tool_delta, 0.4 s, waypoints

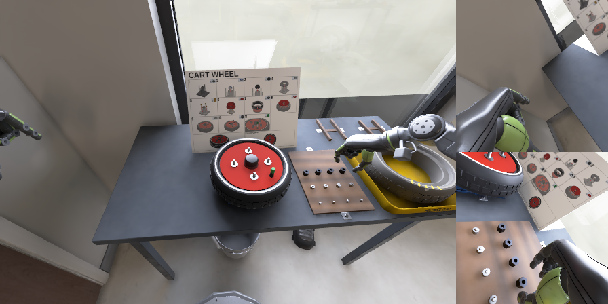R 402 472 414, 0 100 -1, -68 0 73, 27, tips 15 18 124, 15 76 125, 6 44 74, -10 40 66, -21 39 59. L -435 272 268, 0 100 0, 7 0 -100, 72, tips 15 12 123, 15 -105 124, 6 -44 74, -10 -40 66, -21 -39 59. Base. Head -4 45. Camera 524, 0 71 71, 100 0 0

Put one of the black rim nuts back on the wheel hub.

R500502500500500500501t499500500i500500500m500500500r500500500l500500500 L499499500500500500499t500500500i499500500m500500500r500500500l500500500 B500500500
